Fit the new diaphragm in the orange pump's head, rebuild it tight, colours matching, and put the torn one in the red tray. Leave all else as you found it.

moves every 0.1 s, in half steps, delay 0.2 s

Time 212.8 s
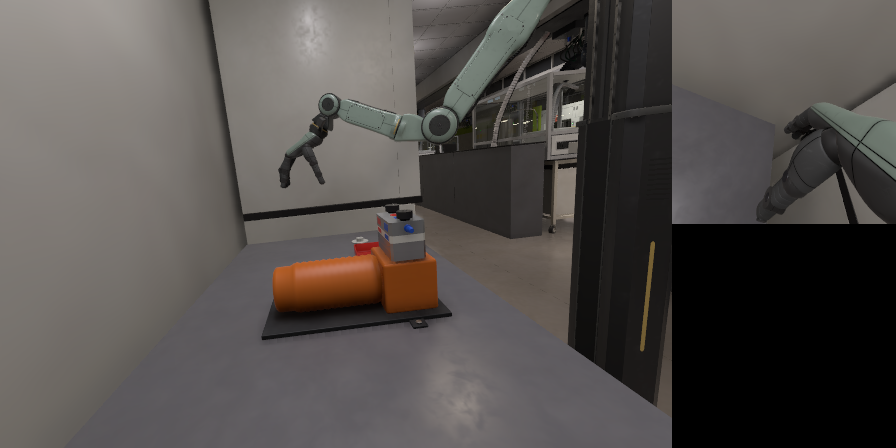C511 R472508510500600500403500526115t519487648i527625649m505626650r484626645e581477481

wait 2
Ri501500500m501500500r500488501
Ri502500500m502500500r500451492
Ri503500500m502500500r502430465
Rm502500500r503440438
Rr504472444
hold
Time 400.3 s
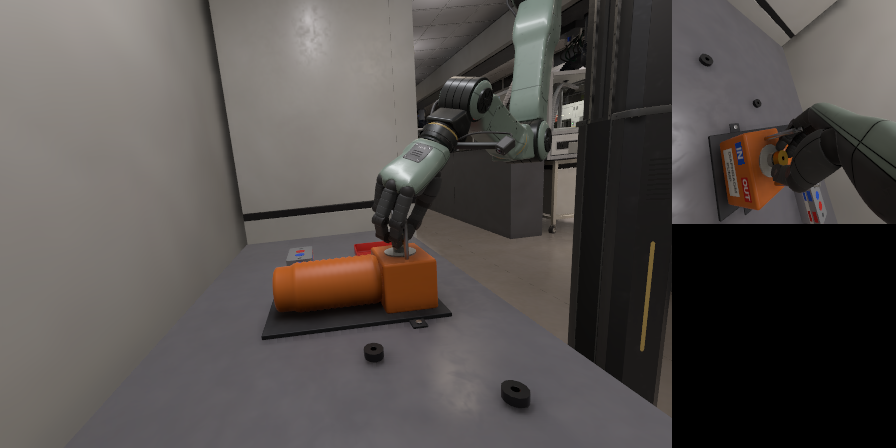C511 R528530381478594526425500434021t520537648i530578649m508577649r487548577e622495445

R495500497500568500500t502519494i499492498r500501497
R493500496500574500500t503522493i499491498m499491497r500501497
R493500496502578501500r500501497
R492500497502582501500m499491496r500501497
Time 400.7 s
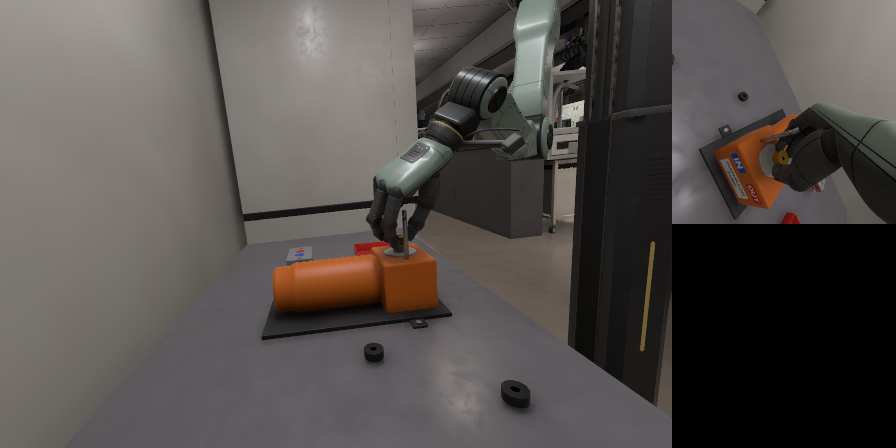C511 R527530381491594532404500472019t519538648i530576649m508577649r487550572e616492435

R493500500500584500500i499491497r500501497
R492500502500582500500t503521493
R494500501502560501500t501510497i499496499m500496499r499500500
Rt501500500i500501500m500500501r500499502
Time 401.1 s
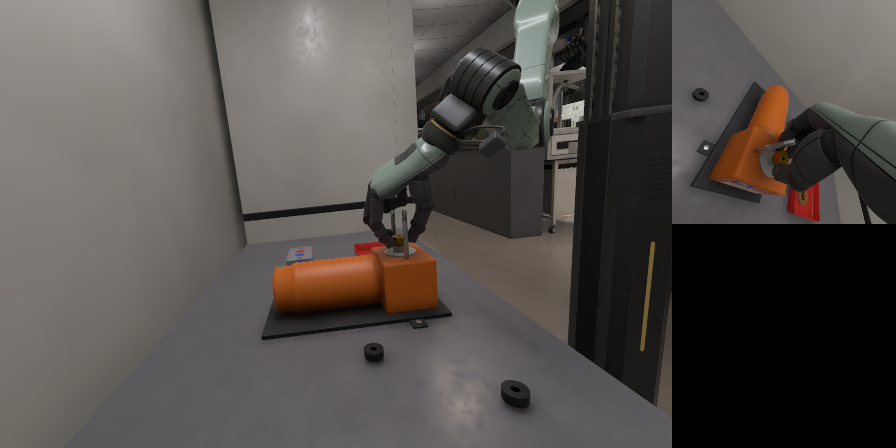C511 R527530380511594531405500532019t519538648i531576649m507576648r487551568e604482420

R500500500500484500500t501500500m500501500
R504500500500446500500t501500500i500501500
R506500501500424500500
R508500503500418500500
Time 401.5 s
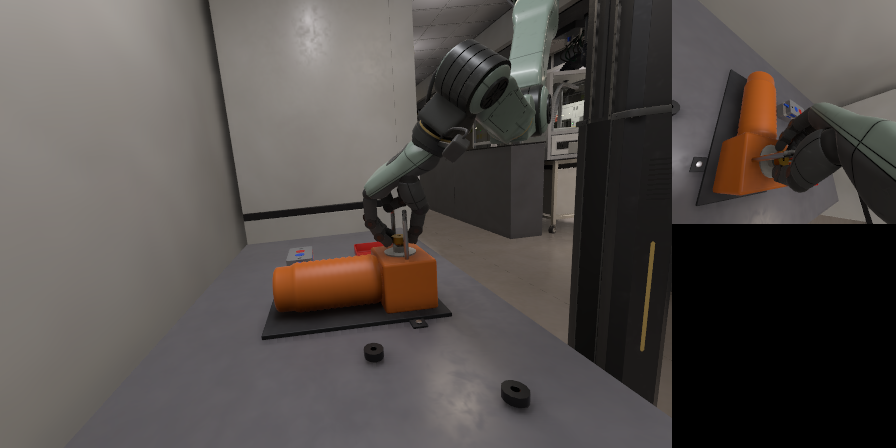C511 R527530380513594531408500538022t519536648i531577649m507578649r487550570e606484422

R505500503500418500500
R505502503500420500500
R505500503499426502500t499501499
R504500505499430502500t498502499
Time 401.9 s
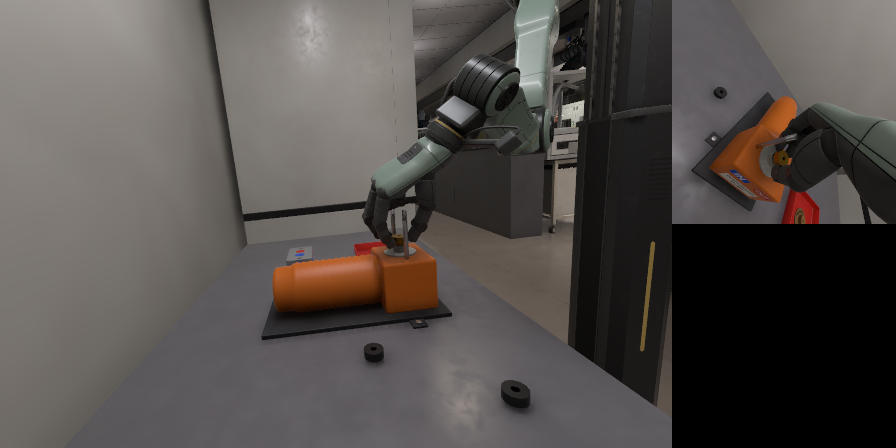C511 R527530380493594533402501478023t520536648i531578649m507578649r487550570e617492437

R504500505499438502500t500499500m501502501r500499510
R501500503498464499500t500498501i500497501
R499500502498494499500i500502501r500499508
R498502499500526500500t501508498i500497499m500497499r500500501
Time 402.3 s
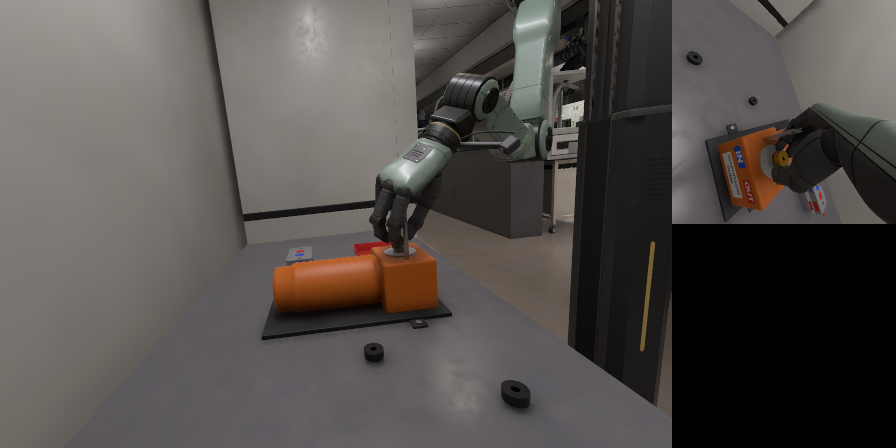C511 R528530381478594526424500435024t519535648i531578649m508579649r487549575e622495446

R499502497500552500500t502518495i499493497m499492497r500500496
R498500496500566500500t503526492i498488496m499488496
R493498496500574500500t503523493r500500496
R493498496500578500500r500500497
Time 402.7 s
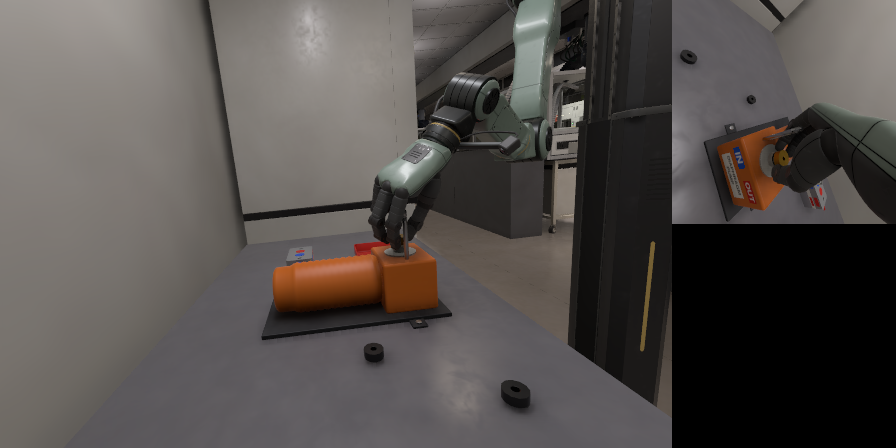C511 R528531381485594530410500456020t519538648i531577649m508577649r487549577e618493440

R492498497500582500500r500500497
R491498499502582501500i499489497r500501497
R493498500502582501500r500501497
R493498500502566501500t502513496i499494498m500495498r500500499
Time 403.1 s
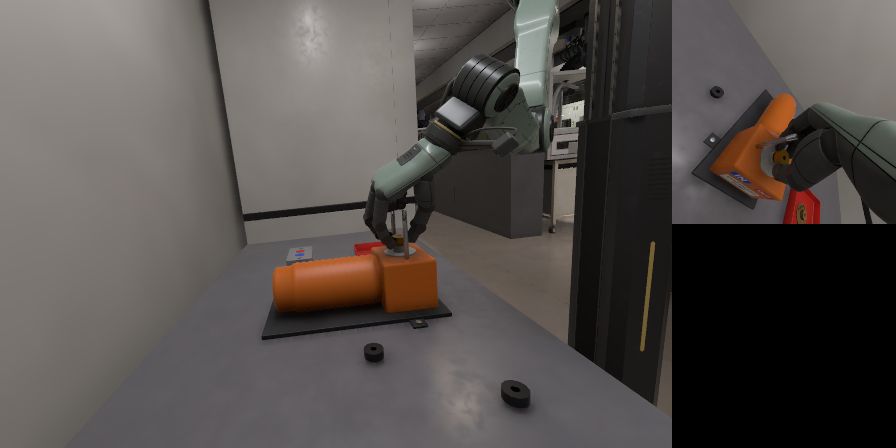C511 R527531380505594533401501514019t518538648i530577649m507576649r487549573e608486425

R494498501500532500500t500501500i499500500m500499500r500499502
R499496502500492500500t500499500i499501500m500501500
R504498500500454500500t501500500i500502500
R507500500500428500500i500501500
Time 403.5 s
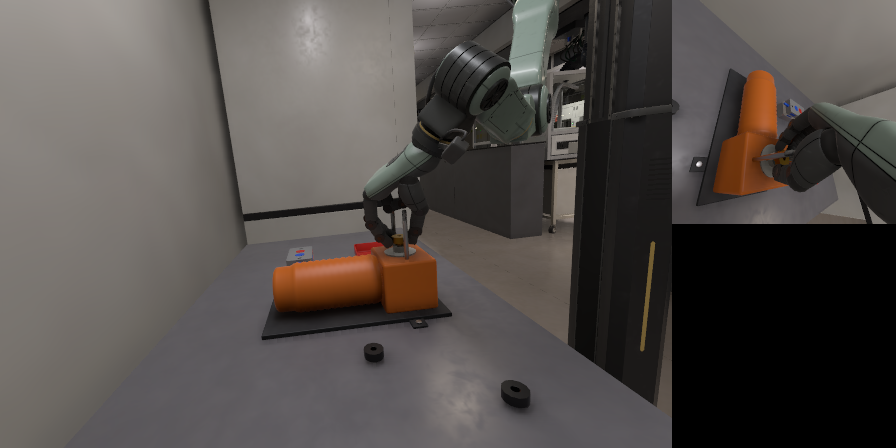C511 R527531380516594529412500548021t518536648i530577649m507577649r487549572e603481419

R506500501500420500500
R506500501500420500500
R505500503500420500500
R505500503497424501500t500502499
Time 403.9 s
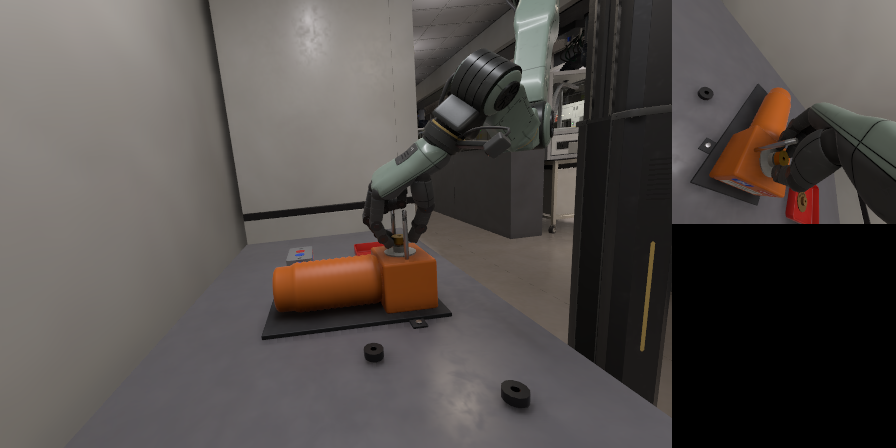C511 R527530380499594534400500496023t519536648i530578649m507578649r487548573e614490432

R504500505497430501500t499502499
R504502505500436500500t501500500i501501501m501501501r500500506
R501502503500458500500t500498501i501498501m501502501
R500502500498488499500t501504499i500498499m500498499
